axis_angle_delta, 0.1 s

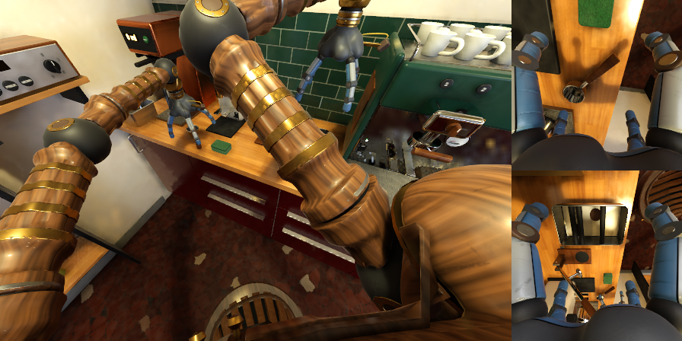R 595 -465 364, 0 0 -100, 0 100 0, 195, tips 0 -110 179, 109 0 179, 0 109 179, -109 0 179. L 926 22 112, 9 -10 -99, -99 -9 -8, 195, tips 0 110 179, 110 0 179, 0 -110 179, -110 0 179. Camera 113 -27 630, 62 -23 -75, -34 -94 0

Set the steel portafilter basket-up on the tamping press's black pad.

right position: 0.0 0.0 0.0; rotation: -0.57 -0.82 0.07 0.1
left position: -0.1 0.1 -1.1; rotation: 0.95 0.02 -0.30 1.7
